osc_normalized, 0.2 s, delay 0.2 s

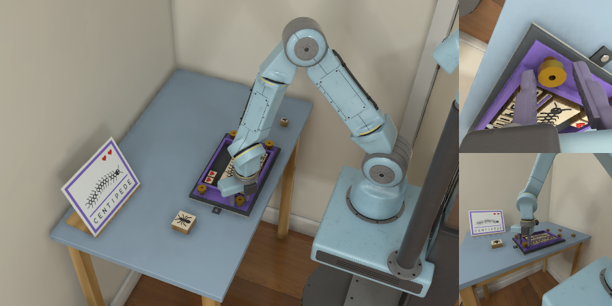R 408 140 49, 0 -1 -100, 70 72 0, 35. Base. Camera 34 1140 1331, 27 -64 -72, -92 -39 0

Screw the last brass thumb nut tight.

[0.012, 0.006, 0.003, -0.003, 0.000, 0.082, 0.99, 0.000, 0.000, 0.000]
